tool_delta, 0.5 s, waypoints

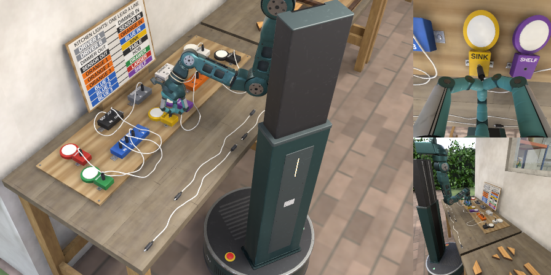R -116 1276 1399, 0 100 0, 86 0 51, 0, tips 0 -5 136, 7 4 137, -7 4 137. Base. Camera 1346, 1 71 70, 100 -1 0

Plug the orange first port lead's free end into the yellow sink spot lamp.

R505492501500500500530t500523476i469482461m530483461 B500500500
